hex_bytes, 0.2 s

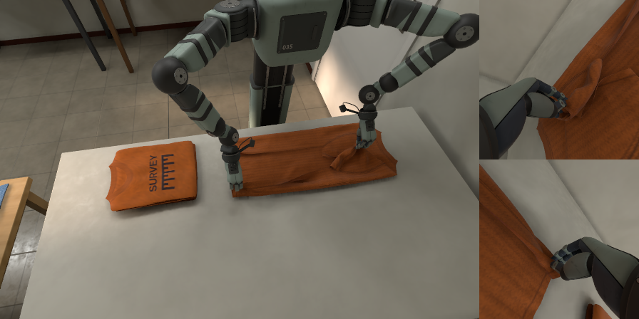R -20 880 449, 1 100 -1, 15 -1 -99, 0, tips 15 40 101, 19 50 106, 5 47 105, -10 42 102. L 460 848 606, -1 100 1, -17 -1 99, 0, tips 14 -44 101, 19 -48 107, 2 -40 103, -11 -38 102. Base. Camera 1701, -1 84 54, 100 2 0

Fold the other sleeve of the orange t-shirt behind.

7FB7F6828800800800FFF80080080080080080080080080080080080080084F87E800800800FFF800800800800800800800800800800800800800800800
